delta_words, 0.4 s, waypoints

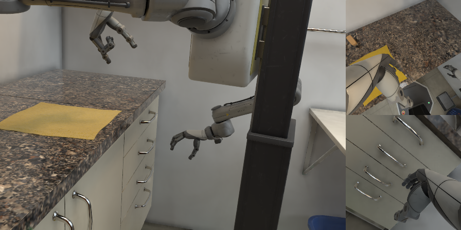R 92 626 1513, -41 91 7, -90 -42 14, 80, tips 11 3 134, 25 99 135, 6 99 135, -12 100 131. L -156 131 1096, 61 77 17, 79 -57 -25, 60, tips 10 1 134, 17 -103 136, 7 -47 80, -11 -44 71. Base. Camera 742, 2 28 96, 100 -8 0

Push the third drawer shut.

R right 23 up 39 near 20 tipaway 0 close 1t500501501i500500500m500500500 L right 0 open 1t500500500i500501500m500500499r500500500 B500500500
